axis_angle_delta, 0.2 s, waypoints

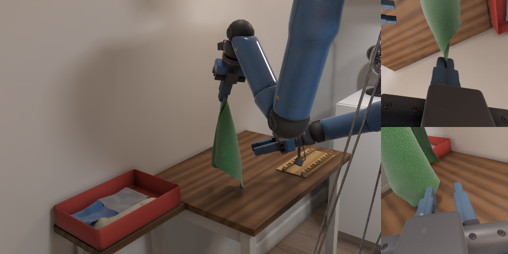R 466 -87 118, 64 74 -21, 76 -65 0, 31. L 506 36 327, 39 -7 -92, 57 81 18, 2. Base. Camera -380 1066 702, 67 -66 -33, -72 -70 -5

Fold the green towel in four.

right position: 0.3 0.0 0.0; rotation: 0.00 -0.20 0.98 1.8
left position: -0.2 -0.1 0.0; rotation: -0.01 0.01 -1.00 0.2; gripper: 0.0
base: 0.0 0.0 0.0
